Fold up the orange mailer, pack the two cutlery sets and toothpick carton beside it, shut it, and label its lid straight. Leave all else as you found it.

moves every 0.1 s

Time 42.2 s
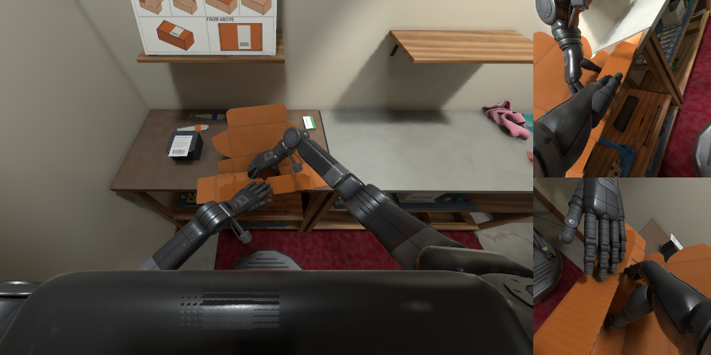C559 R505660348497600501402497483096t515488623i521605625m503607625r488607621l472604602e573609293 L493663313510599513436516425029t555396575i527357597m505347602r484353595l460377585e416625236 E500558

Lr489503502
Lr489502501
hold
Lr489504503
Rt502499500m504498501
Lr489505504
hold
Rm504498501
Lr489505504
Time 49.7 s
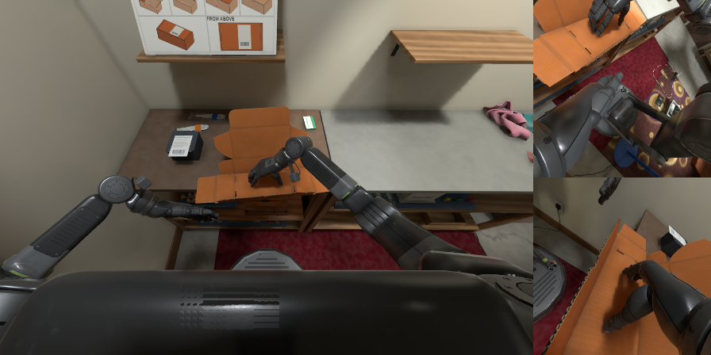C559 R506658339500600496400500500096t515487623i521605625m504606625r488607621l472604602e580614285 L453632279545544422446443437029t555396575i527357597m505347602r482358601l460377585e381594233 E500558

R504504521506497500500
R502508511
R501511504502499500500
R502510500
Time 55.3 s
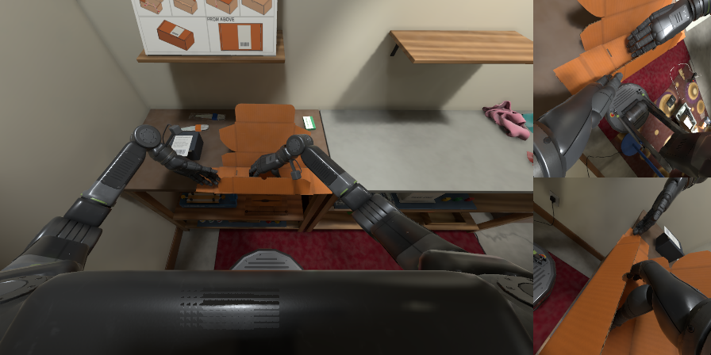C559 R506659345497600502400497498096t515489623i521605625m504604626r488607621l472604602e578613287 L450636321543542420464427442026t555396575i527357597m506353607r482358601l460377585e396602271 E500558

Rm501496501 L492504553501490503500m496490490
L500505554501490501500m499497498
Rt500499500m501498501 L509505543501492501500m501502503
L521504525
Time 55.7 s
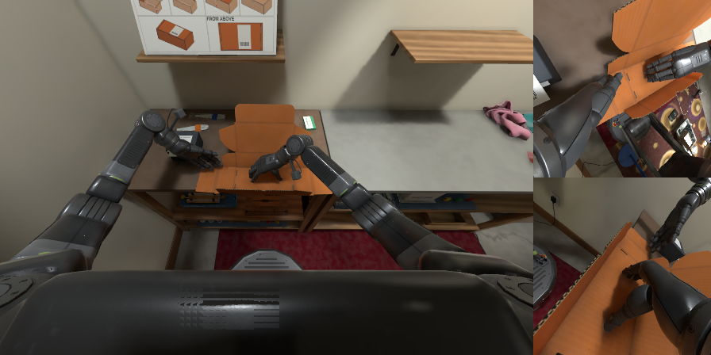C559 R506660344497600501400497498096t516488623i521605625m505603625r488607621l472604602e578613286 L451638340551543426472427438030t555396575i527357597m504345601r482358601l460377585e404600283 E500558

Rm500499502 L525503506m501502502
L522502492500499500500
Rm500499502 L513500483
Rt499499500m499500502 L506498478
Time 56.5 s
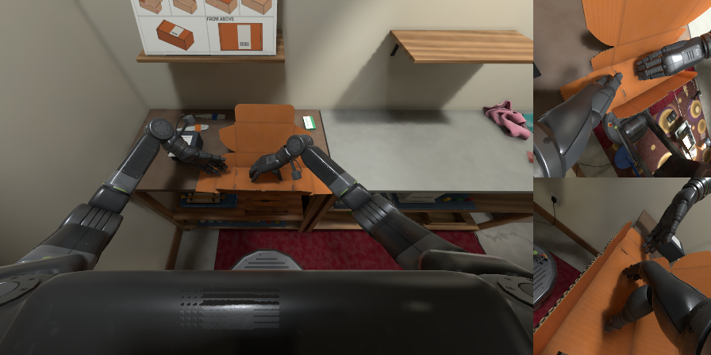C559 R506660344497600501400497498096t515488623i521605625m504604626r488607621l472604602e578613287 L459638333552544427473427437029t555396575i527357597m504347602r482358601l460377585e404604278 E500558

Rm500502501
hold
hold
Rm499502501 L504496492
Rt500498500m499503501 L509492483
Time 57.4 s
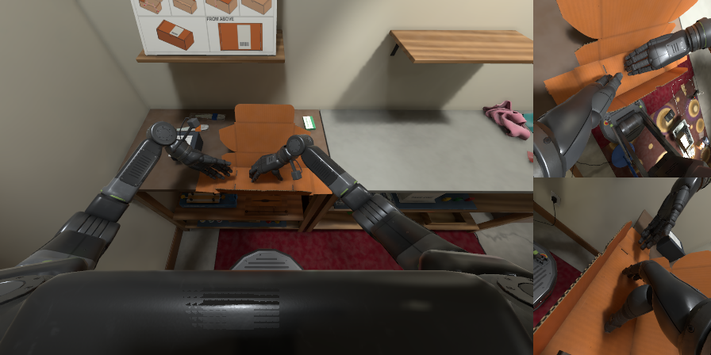C559 R506660344497600501400497497096t515487622i521605625m504605625r488607621l472604602e578613287 L466634326552544427473427437029t555396575i527357597m504347602r482358601l460377585e403606274 E500558

L525500504
Rt501500500m499504500 L523503511
L519506516
L515507517
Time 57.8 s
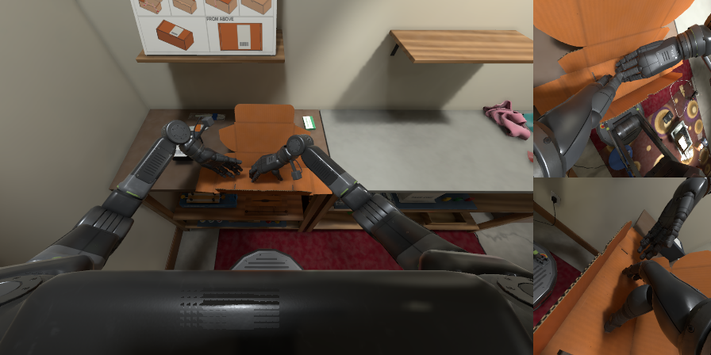C559 R506660344497600501400497497096t515487623i521605625m504606625r488607621l472604602e578613287 L475635329552543426472427437029t555396575i527357597m504347602r482358601l460377585e409608279 E500558

Rt501500500 L508505512
Rm499504501
Rt500499500
Rt500498499 L500499500
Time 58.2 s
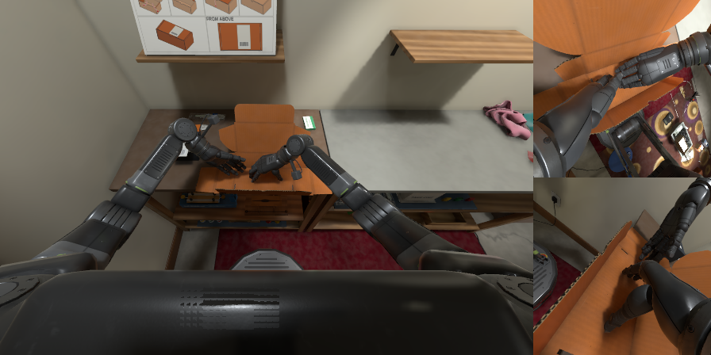C559 R506660344497600501400497497096t515487623i521605625m504606625r488607621l472604602e578613287 L478637332552544426472427437029t555396575i527357597m504347602r482358601l460377585e412608282 E500558

Rt500497499
hold
Rt500498499
hold
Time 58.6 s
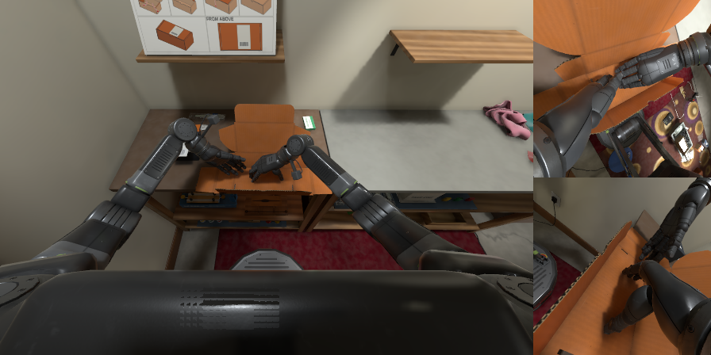C559 R506660344497600501400497497096t515485622i521605625m504606625r488607621l472604602e578613287 L478636332552544427472427437029t555396575i527357597m504347602r482358601l460377585e412608282 E500558

Rt500501500
hold
Rt500502502
Rt501502502
Rt501503501
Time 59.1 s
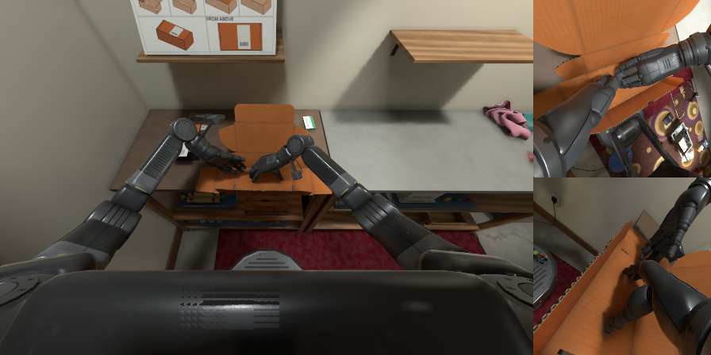C559 R506660344497600501400497497096t515486622i521605625m504606625r488607621l472604602e578613286 L478636332552544427472427437029t555396575i527357597m504347602r482358601l460377585e412608282 E500558

L497499498
Rt500503501 L488495488
L476490477
Rt500503501 L464491474
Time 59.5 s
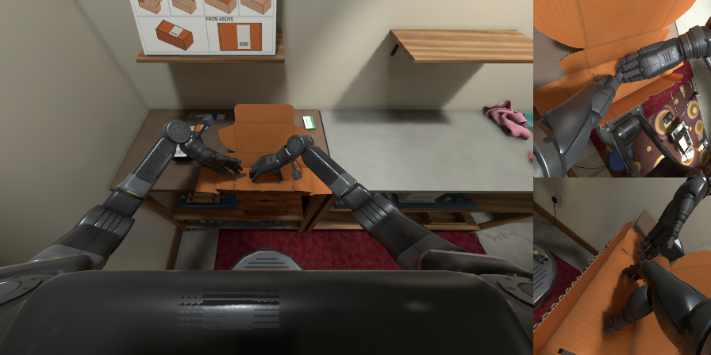C559 R506660344497600501400497497096t515487623i521605625m504607625r488607621l472604602e578613286 L473635327552544427473427437029t555396575i527357597m504347602r482358601l460377585e407608277 E500558

Rt500503501 L456495476
L453497476
Rt500504501 L456498475501501500500
L468502477507504499500
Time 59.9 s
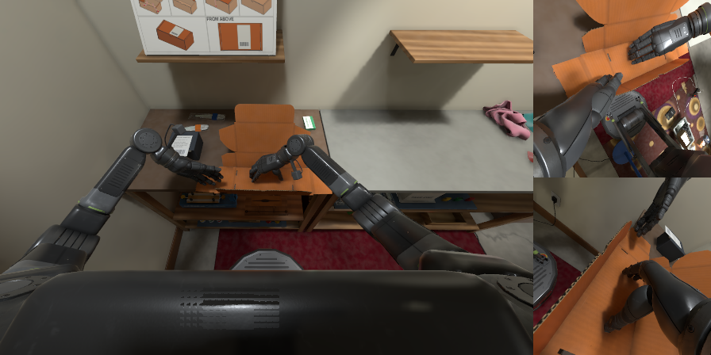C559 R507660344497600501400497497096t515487623i521605625m504607625r488607621l472604602e578613287 L455633317552545427473428436029t555396575i527357597m504347602r482358601l460377585e393603264 E500558

L481507480513506497500
L488510482516507496500
L489511483517507496500
Rt501503501 L489512485518507497500
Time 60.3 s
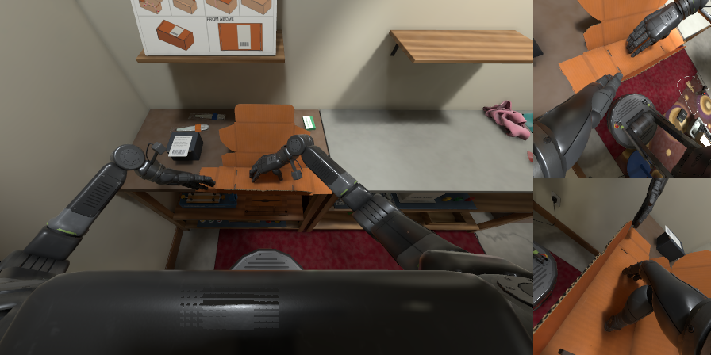C559 R507660344497600501400497497096t515488623i521605625m504607625r488607621l472604602e578613287 L448637309548557433463444426029t555396575i527357597m504347602r482358601l460377585e387601251 E500558

L489513486518507497500
Rt501504501 L489513487517507496500
L489513488517507496500
L489514489517507496500
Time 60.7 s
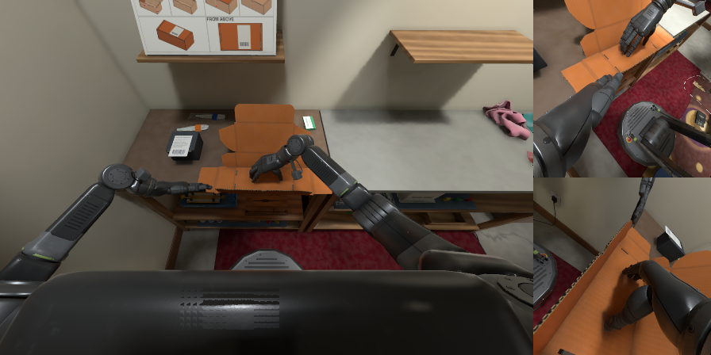C559 R507660344497600501400497497096t515489623i521605625m504607625r488607621l472604602e578613287 L443643304545570445453467418029t555396575i527357597m504347602r482358601l460377585e383598238 E500558

Rt501504500 L490515490517506496500
Rt501503500 L490515492517506496500e506505473
L490515493517507497500e509507475
Rt500503501 L490515494517507497500
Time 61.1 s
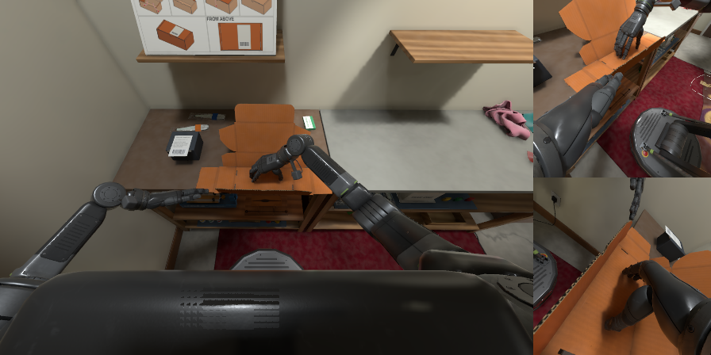C559 R507660344498600501400498497096t516490623i521605625m504606625r488607621l472604602e578613287 L439649301545580460444490418029t555396575i527357597m504347602r482358601l460377585e385599227 E500558

L490515495518507497500
L490515496518507497500
L491513497516507497500
L495508499510504498500
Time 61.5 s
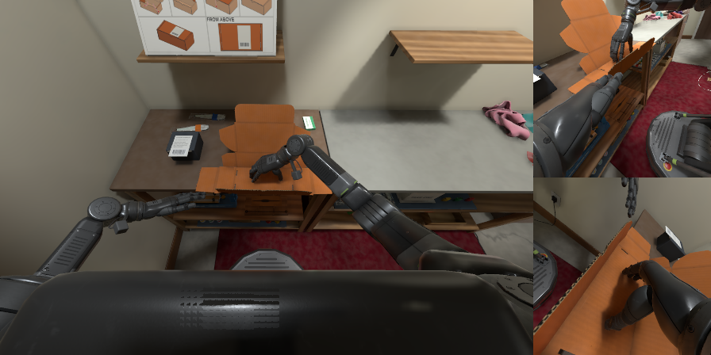C559 R507660344498600501400498498096t515491623i521605625m504606625r488607621l472604602e578613287 L435656299546586477436513424029t555396575i527357597m504347602r482358601l460377585e390603220 E500558

Rt500502500m500503500
Rt500501500
hold
Rt500502501 L500500501
hold
Rm500504500
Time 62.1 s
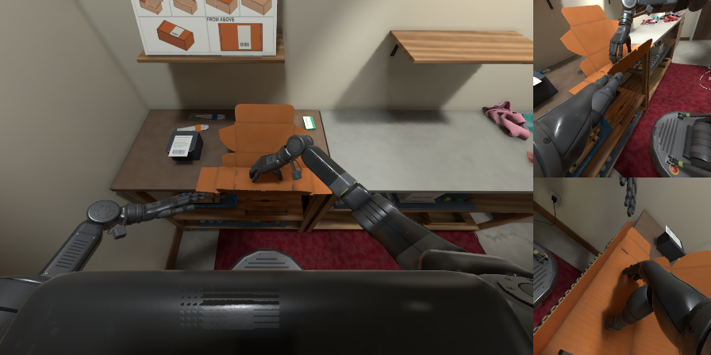C559 R507660344498600501400498498096t515491623i521605625m504606625r488607621l472604602e578613287 L434657299547586479436516425029t555396575i527357597m504347602r482358601l460377585e391604219 E500558

Rt500502500
hold
hold
hold
hold
Rm501503501
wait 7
Rt500503501
hold
Rm500504501
hold
hold
Rt500502500
Rt500501500
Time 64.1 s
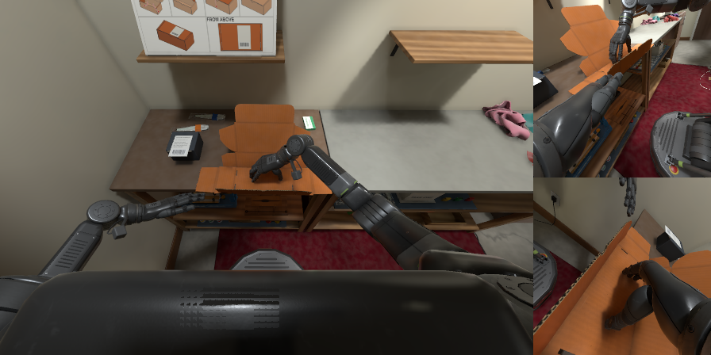C559 R507660344498600501400498498096t516491623i521605625m504606626r488607621l472604602e578613287 L434657299546586479436516425029t555396575i527357597m504347602r482358601l460377585e391604219 E500558

hold
hold
hold
hold
hold
Rm500504500
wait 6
Rm499504499
hold
hold
hold
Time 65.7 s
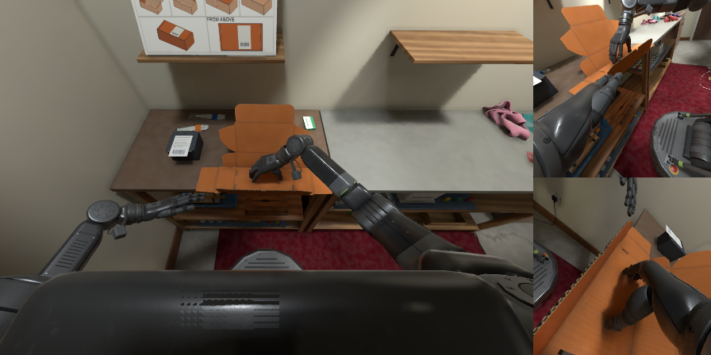C559 R506660344498600501400498498096t515491623i521605625m504606625r488607621l472604602e578613287 L434657299547586479436516425029t555396575i527357597m504347602r482358601l460377585e391604219 E500558

Rm500504501
hold
hold
hold
hold
hold
hold
hold
hold
hold
hold
hold
Rm501504501
hold
hold
hold
hold
hold
hold
Rm500504500
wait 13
Rm499504500
hold
hold
hold
hold
hold
Rm500504501
hold
hold
hold
hold
Rm500505500
L501500501
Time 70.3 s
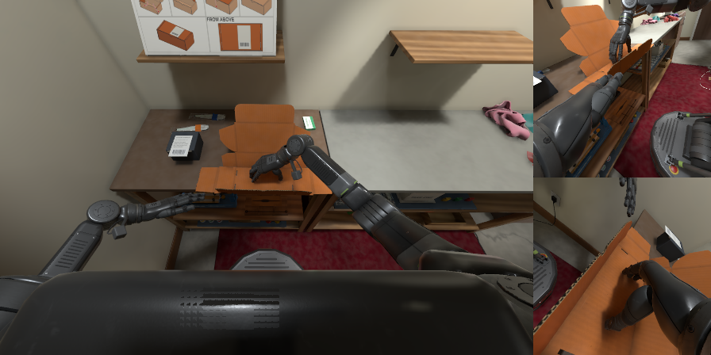C559 R506660344497600501400497498096t515491623i521605625m504606626r488607621l472604602e578613287 L434657299547586479436516425029t555396575i527357597m504347602r482358601l460377585e391604219 E500558

L508498503496500501500
R500510498 L515496505491501502500
R500511498 L515492505486501503500
L509489503483500504500
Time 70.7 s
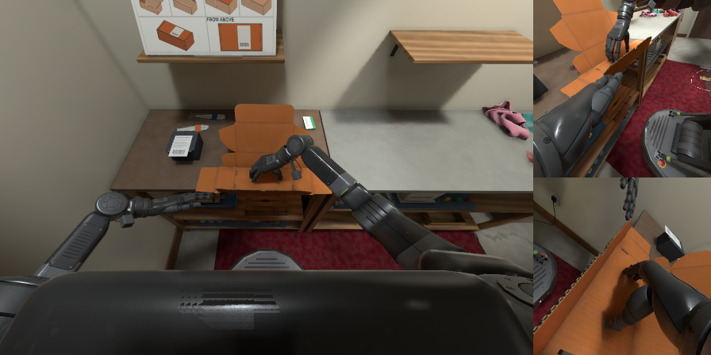C559 R506660344497600501400497498096t516491623i521605625m504606626r488607621l472604602e578613287 L439655300543584466435503424029t555396575i527357597m504347602r482358601l460377585e389603224 E500558

R500512498 L506486502481500505500
R500513498 L505485502480500504500
L504486503480500504500
R501514497m500506499 L504487505480500504500
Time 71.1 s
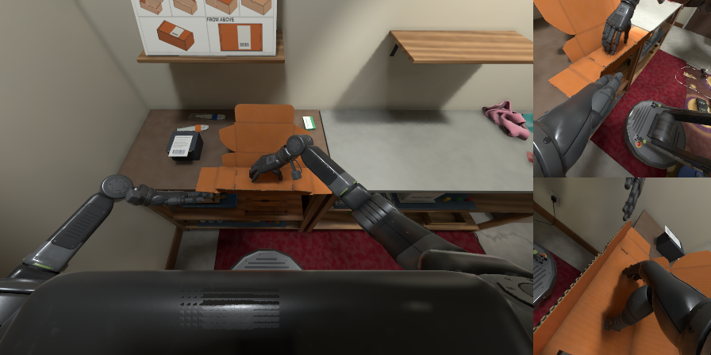C559 R506660345497600501400497498096t516490623i521605625m505606625r488607621l472604602e578613287 L440649299538573444435478427029t555396575i527357597m504347602r482358601l460377585e385600235 E500558

R501515497t499502500 L506487506481500505500
L506487507481500505500
R501516497m499506500 L506488508481500504500
Rm499506501 L506488509481500504500
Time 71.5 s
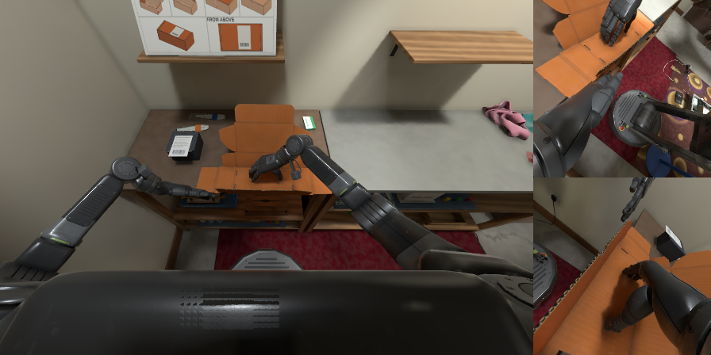C559 R506660345498600502400498498096t516489622i521605625m505606624r488607621l472604602e578613288 L442643301534558426438455436029t555396575i527357597m504347602r482358601l460377585e386600248 E500558

R501517497 L507489511481500504500
L508490512481500504500
R502518497t498503501m498507501 L515497509486500503500
R502519497 L522504505492500502500
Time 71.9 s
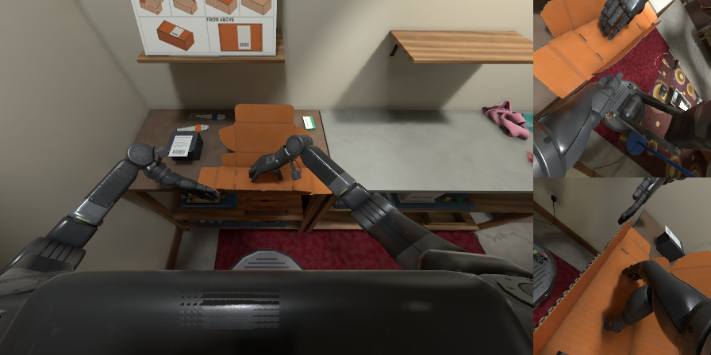C559 R506660345497600502400497498096t516489622i521605625m505605625r488607621l472604602e578613287 L447640304531541414440438449029t555396575i527357597m504347602r482358601l460377585e391603260 E500558

L518505509
Rm498508501 L507502517
Rm498509501 L499499524
Rt498503500 L499498525i500500501
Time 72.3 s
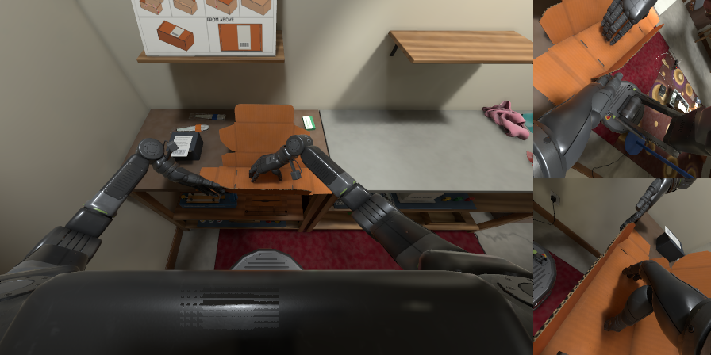C559 R506660345497600502400497498096t516489623i521605625m504605625r488607621l472604602e577613288 L450640310531540414441437450029t555396575i527357597m504347602r482358601l460377585e395605266 E500558

Rt497503500 L502496524
Rm498509500 L506495523i500499499
Rm498509500 L510495521500500500500
L513495519i501497496
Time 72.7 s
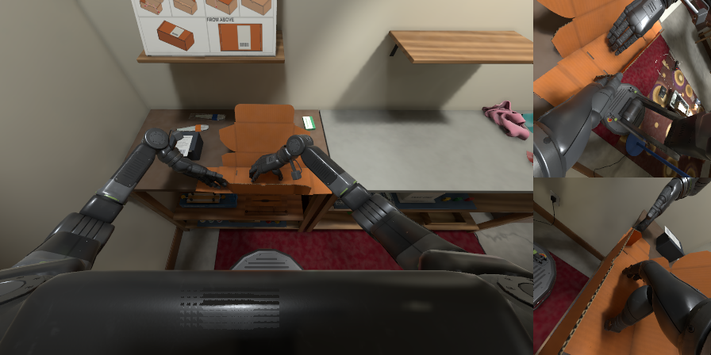C559 R506660345497600502400497498096t516489622i521605625m504605626r488607621l472604602e578613288 L453638318531540413441437450028t555396575i524360600m504347602r482358601l460377585e400605274 E500558

Rm497510499 L510496514i502498498
L505498508i504497497
L502500503i504498497
hold
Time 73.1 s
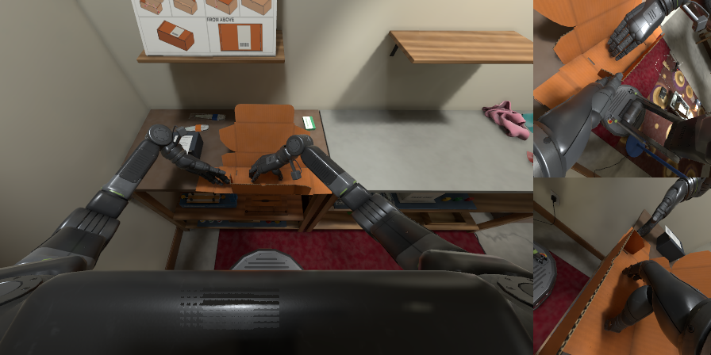C559 R506660345497600502400497498096t516489622i521605625m504607625r488607621l472604602e578613288 L455638320531540414441437450028t555396575i525359600m504347602r482358601l460377585e402605277 E500558

Rt496503501 Li504497496
Li504496495
hold
hold
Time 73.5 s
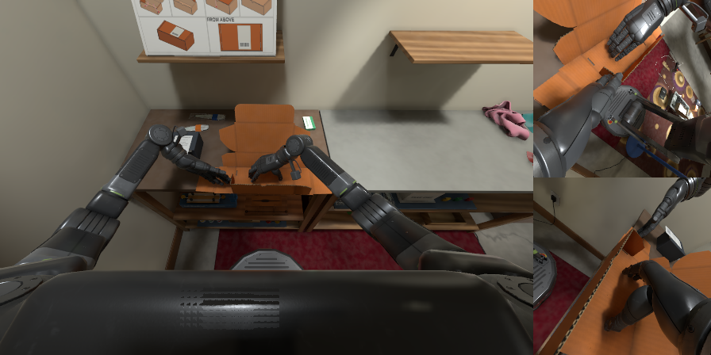C559 R506660345498600502400498498096t516489623i521605625m503608625r488607621l472604602e578613288 L455638320531540414441437449030t555396575i528356596m504347602r482358601l460377585e402605277 E500558

Rt496504500m499507500
Rm499506500
Rt496505501m499505501
Li501499499
Rm499503501
Rm499502501
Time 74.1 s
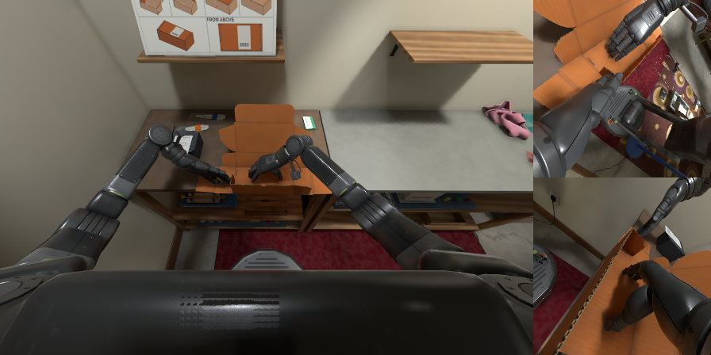C559 R506660345498600502400498498096t516489622i521605625m503609625r488607621l472604602e578613288 L455638320531540414441437449030t555396575i528356596m504347602r482358601l460377585e402605277 E500558

L504500503
Rm500501501 L512499506i500499500
L518499507
Rt496504500m500501501 L521500503
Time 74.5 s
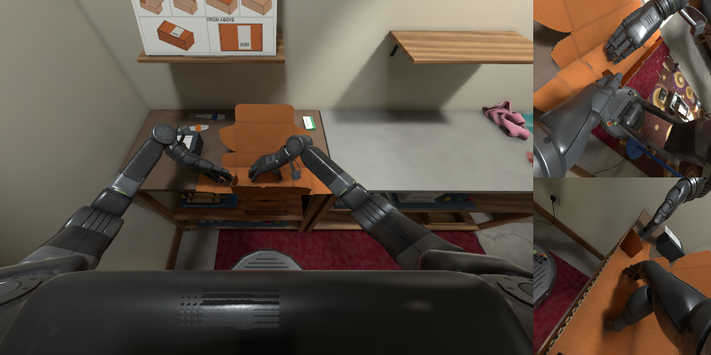C559 R506660345498600502400498498096t516489623i521605625m504609625r488607621l472604602e578613288 L459637322531540414441437449030t555396575i527355595m504347602r482358601l460377585e405605278 E500558

Rm500500501 L520502497i501499499
Rt495505501 L518503492
Rm500498502 L516504489
L514504487
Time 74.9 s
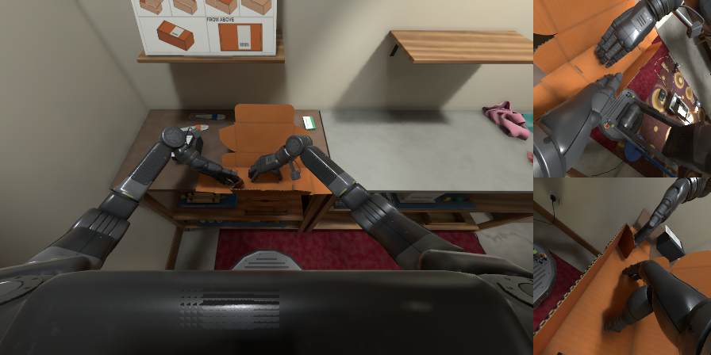C559 R506660345498600502400498498096t516488622i521605625m504609624r488607621l472604602e577613287 L466638318531540414441437449031t555396575i528354594m504347602r482358601l460377585e406608277 E500558

Rm500498502 L510504489i500501501
L505502495
Rt495505500m500497502 Li499501501
Li499501502m501500501
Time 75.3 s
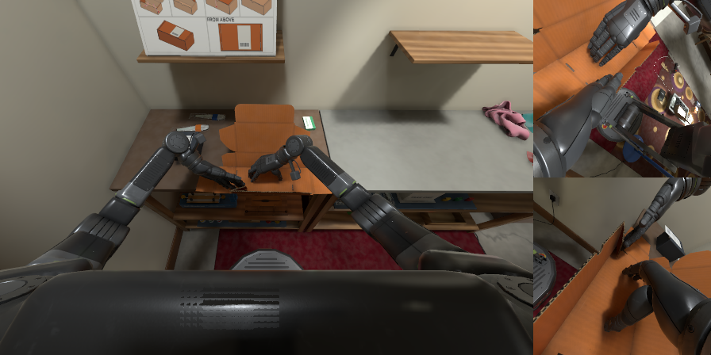C559 R506660345498600502400498498096t516488622i521605625m504609625r488607621l472604602e577613287 L469639315531540414441437449030t555396575i527355595m504346601r482358601l460377585e406609275 E500558

Rm500496503
hold
Rm500495503 Li500500499
hold
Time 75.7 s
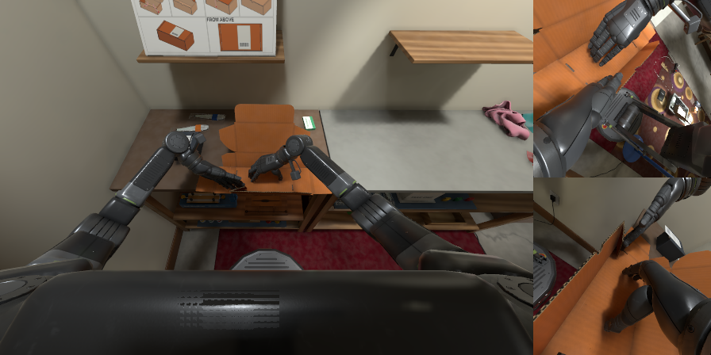C559 R506660345497600502400497498096t516488622i521605625m504609625r488607621l472604602e577613287 L469639315531540414441437449030t555396575i527356597m504346602r482358601l460377585e406609275 E500558

Rm500494503 Li500500499
Rt494505501m500493503 Li500500501
Lm501501500
Rt494505501 Li500501501
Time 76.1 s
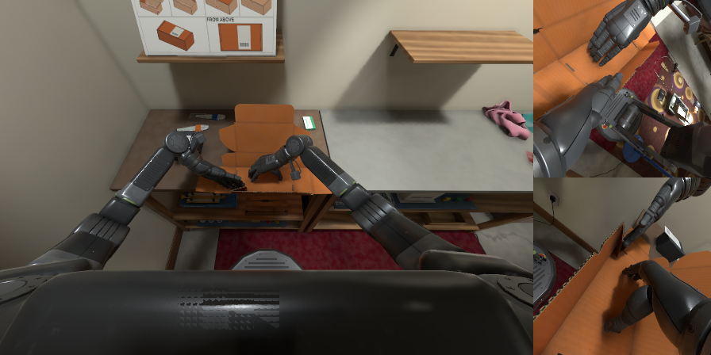C559 R505660345497600502400497498096t515487622i521605625m504608625r488607621l472604602e578613287 L469639315531540414441437449030t555396575i527356596m504346602r482358601l460377585e406609275 E500558

Rm501493502 Li500499499m500500499
Li500500499m500499498
Rm501493502 L494499508m500498497r500501500
Rt494506501 L484496519m500498496r500497496
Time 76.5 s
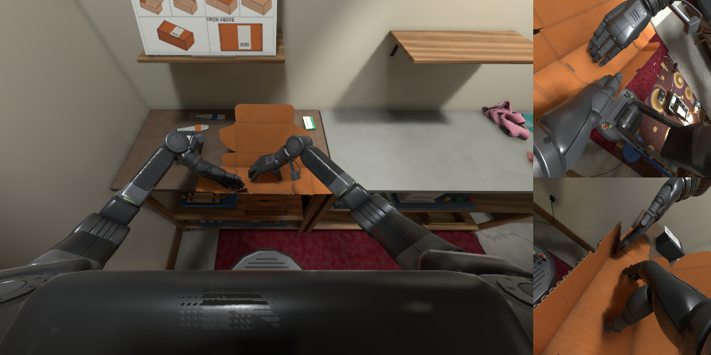C559 R505660345497600502400497498096t515487622i521605625m504608625r488607621l472604602e578613287 L468639316531540414441437449028t555396575i527357597m505349605r483359602l460377585e406609275 E500558

L474494524499499501500m500498496
Rm501492503 L468495519499499503500m500496494
L465496516499497507500m500496495e483480508
L466495517499495510500e482478509
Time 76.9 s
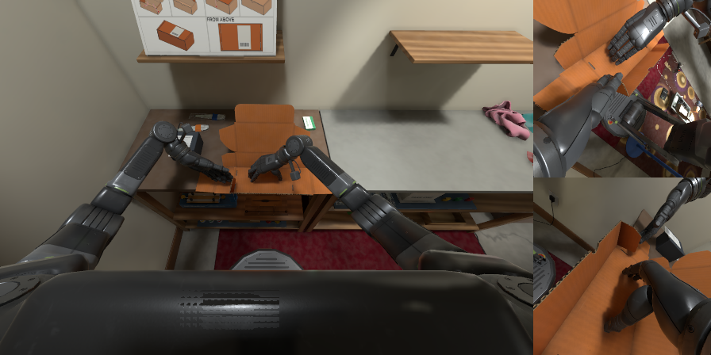C559 R505660345497600502400497498096t515487622i521605625m504608625r488607621l472604602e578613287 L456637323531541414445434449029t555396575i527357596m505348604r483358601l460377585e403603279 E500558

Rm501492503 L471495523499494511500m500498498
Rm501491503 L480498528499494509500m500498497
L490501536499493506500m500498497
L499503543499493503500m500499499
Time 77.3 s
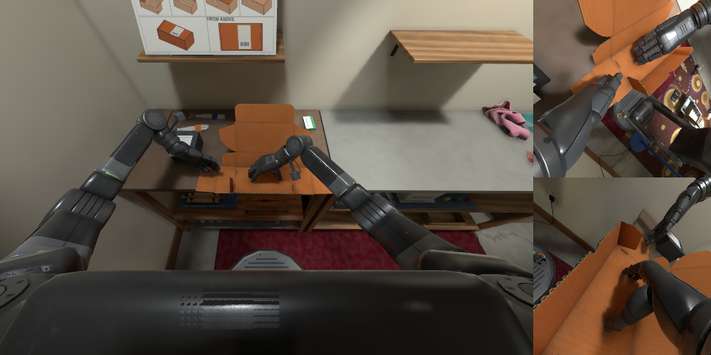C559 R506660345497600502400497499096t515487622i521605625m504608625r488607621l472604602e578613287 L447636335534544417458428445030t555396575i527357596m505346601r483358601l460377585e403597287 E500558

L504504546500493501500m500501501
Rm501490503 L506505548500492500500
L505504538501494500500
L504502520501497500500i500501501
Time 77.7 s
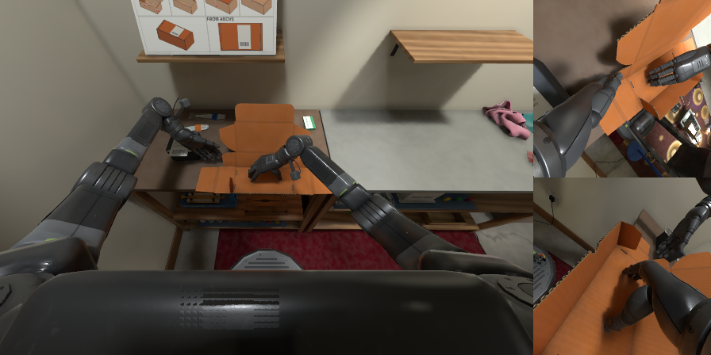C559 R505660344497600502400497498096t515488622i521605625m504608625r488607621l472604602e578613287 L449637352542543420464427442029t555396575i527357597m505347602r483358601l460377585e415591300 E500558

Li500500501
Li500499500
Rt493505500m501489503
hold
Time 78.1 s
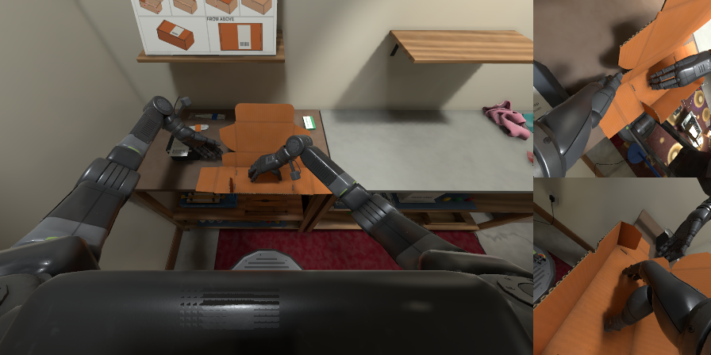C559 R505660345497600502400497498096t515488622i521605625m504608625r488607621l472604602e578613287 L449637353543544421465428441030t555396575i527356597m505347602r483358601l460377585e416590301 E500558

Li500501500
Rt492506500m501488503 L500501502
hold
hold
L501500502
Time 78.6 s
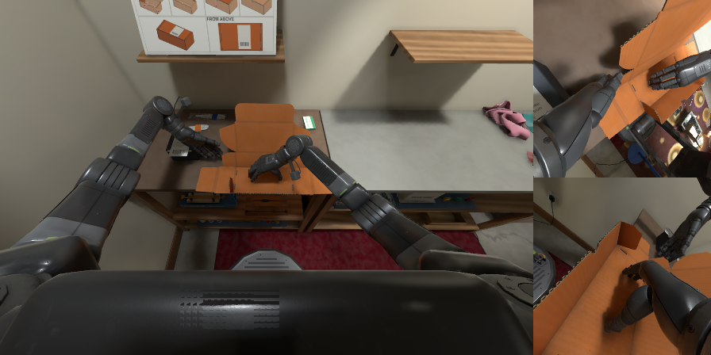C559 R505660344497600502400497499096t515487622i521605625m504608625r488607621l472604602e578613287 L449637353543544421465428441029t555396575i527357597m505347602r483358601l460377585e416590301 E500558

Rt493506501m500487503
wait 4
Rt494507501
hold
Rm501488504
hold
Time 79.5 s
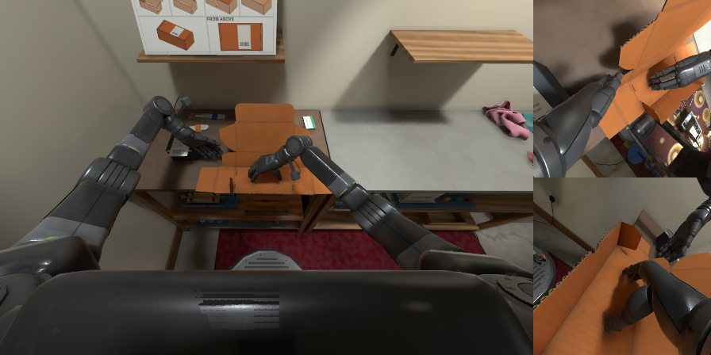C559 R505660344497600502400497498096t515487622i521605625m504607625r488607621l472604602e578613287 L449637353543544421465428441029t555396575i527357597m505347602r483358601l460377585e416590301 E500558

hold
Rt495505500m501487503
hold
hold
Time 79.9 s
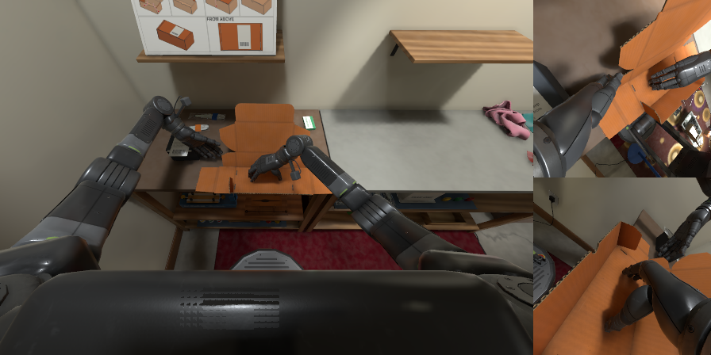C559 R505660344497600502400497498096t515487622i521605625m504607625r488607621l472604602e578613287 L449637353543544421465428441029t555396575i527357597m505347602r483358601l460377585e416590301 E500558

hold
Rt496505501
Rm501486503
hold
Rt497506501
hold
